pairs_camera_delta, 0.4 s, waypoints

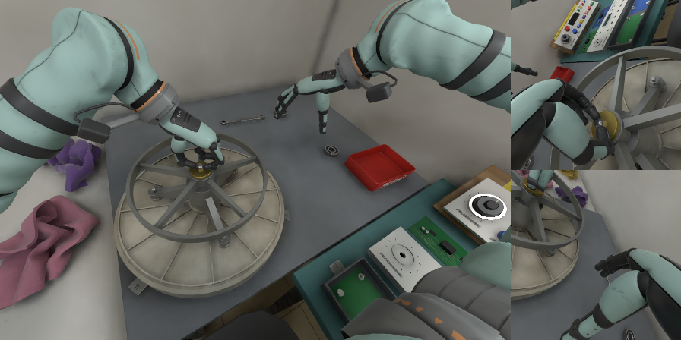R 96 -104 420, -10 65 76, -89 -40 22, 81, tips 13 -10 103, 20 89 104, 5 90 105. L -97 -3 362, -10 65 75, -99 -6 -8, 5, tips 15 -25 90, 16 -48 92, 5 -36 62. Base. Head -30 38. Camera 433, 11 -65 -75

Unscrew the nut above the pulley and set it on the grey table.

R: position x=-1 y=+0 z=+0 thumb thumb_x=+0 thumb_y=+0 thumb_z=+0 index index_x=+0 index_y=+0 index_z=+0 middle middle_x=+0 middle_y=+0 middle_z=+0 | L: position x=-3 y=+0 z=+1 rotation rx=+5.4 ry=-32.6 rz=-36.8 grip=-5 thumb thumb_x=+1 thumb_y=-11 thumb_z=-4 index index_x=+2 index_y=+9 index_z=-6 middle middle_x=+0 middle_y=-1 middle_z=-5 | base forward=+0 left=+0 turn_left=+0.0 | head pan=-0.1 tilt=+0.0
